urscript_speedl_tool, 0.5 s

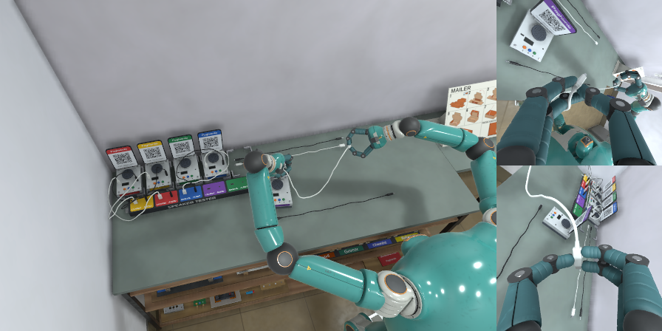R 390 1085 896, -83 56 7, -37 -64 68, 8, tips 0 -15 130, 12 10 130, -12 10 131. L 131 1032 757, 51 73 46, 58 -68 44, 0, tips 0 5 143, 12 -11 147, -12 0 141. Base. Camera 1388, -1 80 59, 100 1 0

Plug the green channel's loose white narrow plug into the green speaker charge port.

speedl(in_tool([0.000, 0.000, 0.000, 0.00, 0.00, 0.00]), a=5) # right
rq_move(255) # right
set_thumb([0.000, 0.000, 0.000]) # right
set_index([0.000, 0.000, 0.000]) # right
set_middle([0.000, 0.000, 0.000]) # right
speedl(in_tool([0.000, 0.000, 0.000, 0.00, 0.00, 0.00]), a=5) # left
rq_move(255) # left
set_thumb([0.000, 0.000, 0.000]) # left
set_index([0.000, 0.000, 0.000]) # left
set_middle([0.000, 0.000, 0.000]) # left
set_base([0.005, 0.149, -0.128])
